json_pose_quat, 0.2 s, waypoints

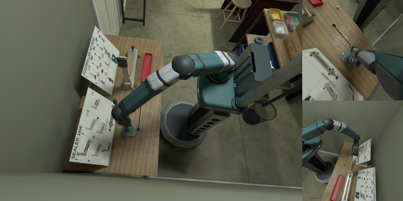R 591 338 1000, 59 11 -80, -79 -15 -60, 0, tips 64 96 80, 23 80 105, 5 84 112. Base. Camera 422 592 1987, -1 -41 -91, -99 -15 7
{"arm": {"position": [0.591, 0.338, 1.000], "rotation": [0.243, -0.731, 0.605, -0.202], "gripper": 0.000, "thumb": [0.064, 0.096, 0.080], "index": [0.023, 0.080, 0.105], "middle": [0.005, 0.084, 0.112]}, "base": [0.000, 0.000, 0.000]}

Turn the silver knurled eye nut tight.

{"arm": {"position": [0.588, 0.349, 0.987], "rotation": [0.264, -0.797, 0.515, -0.172]}}
